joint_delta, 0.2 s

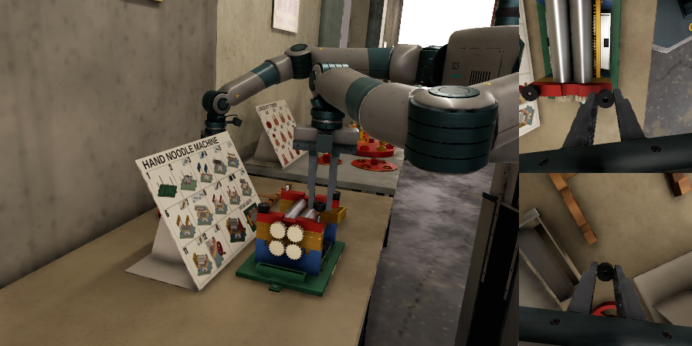R joints 92 42 -117 73 -81 65 5, 702 -392 78, 1 0 -100, -39 92 -1, 25. L joints 79 31 -81 119 -97 97 156, 503 101 182, -1 0 -100, -93 36 0, 26. Torso joints 760. Base. Camera 778 923 483, -16 -95 -27, -99 15 5

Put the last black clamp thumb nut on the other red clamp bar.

R547536509603484539326475 L500500500500500500500474 B500500500
